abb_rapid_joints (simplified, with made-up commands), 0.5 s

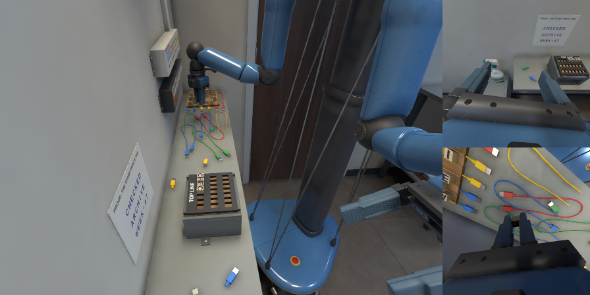R joints 42 -6 116 -1 -110 -62, 311 -425 106, 0 -1 -100, -34 94 -1, 17. L joints 67 2 119 67 -101 109, 402 455 293, 84 -33 -42, -43 -89 -16, 94. Torso joints 803. Base. Camera 620 515 552, -32 -74 -59, -91 42 -3
T_ROB_R: MoveAbsJ [41.7,-5.7,116.2,-0.5,-110.4,-62.0], v10, fine, tool0;
T_ROB_R: g_MoveTo 17.2;
T_ROB_L: MoveAbsJ [66.9,1.8,119.0,67.4,-101.0,108.9], v10, fine, tool0;
T_ROB_L: g_MoveTo 94.0;
Set_torso [803.4];
Set_base [0.0,0.0,0.0];

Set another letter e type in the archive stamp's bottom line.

T_ROB_R: MoveAbsJ [17.6,-8.4,120.9,0.1,-112.4,-5.3], v300, fine, tool0;
T_ROB_R: g_MoveTo 13.2;
T_ROB_L: MoveAbsJ [66.9,1.8,119.0,67.5,-101.1,108.9], v10, fine, tool0;
Set_base [-0.1,-0.1,0.0];
